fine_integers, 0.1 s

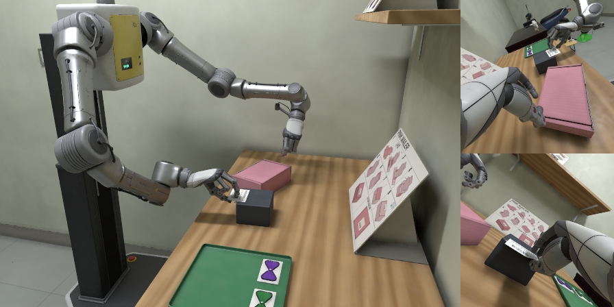R 541 -203 884, 71 0 -71, 71 -1 71, 16, tips 16 35 133, 25 68 135, 7 67 135, -11 43 70. L 683 124 921, -23 -8 -97, -11 99 -5, 10, tips 17 -32 122, 18 -69 123, 7 -47 80, -11 -44 71. Base. Camera 764 -1250 1430, -20 92 -35, 98 21 -1
54077,-20323,88444,17693,17535,7295,1608,1613,3543,13343,2538,6794,13533,702,6748,13477,-1061,4323,7048,68342,12415,92115,1509,-28965,967,986,1664,-3209,12212,1796,-6928,12349,682,-4703,8037,-1064,-4363,7133,0,0,0

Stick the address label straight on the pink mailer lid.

53975,-20426,88693,17691,17534,7294,458,1562,4025,13175,2487,6336,13417,652,6402,13361,-1062,4322,7008,68335,12408,92117,1508,-28961,973,948,1685,-3258,12216,1805,-6901,12312,676,-4705,8050,-1064,-4352,7166,-7,2,1
